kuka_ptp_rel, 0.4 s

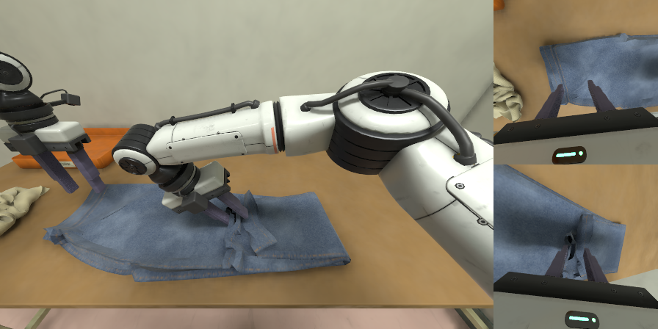R joints 110 -17 -105 73 101 -106 80, 424 30 857, 19 -49 -85, 1 -86 50, 40. L joints 102 64 -83 86 95 -108 24, 470 414 913, 0 0 -100, 0 -100 0, 61. Torso joints 216. Base. Head 0 35. Camera 158 0 1202, 82 0 -57, 0 -100 0

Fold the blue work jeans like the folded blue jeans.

R: PTP_REL {A1 1.29, A2 9.32, A3 6.92, A4 6.08, A5 1.84, A6 3.13, A7 -6.83}
R: GRIP(56.2)
